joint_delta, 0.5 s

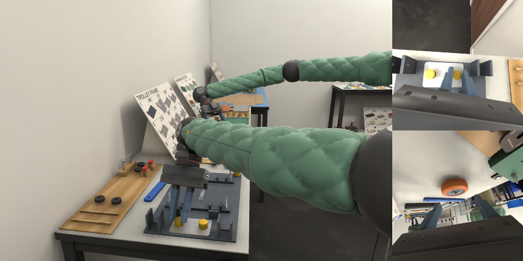R joints 86 54 -98 71 -45 102 -118, 789 -438 851, -54 54 -64, -71 -71 0, 78. L joints 86 45 -96 101 62 -105 -44, 807 317 833, 9 53 -84, 99 -17 0, 21. Torso joints 579. Base. Camera 645 860 1218, 19 -94 -29, -98 -19 -3

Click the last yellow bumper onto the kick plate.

R501501500502500500501500 L502503504504504499498479 B500500500
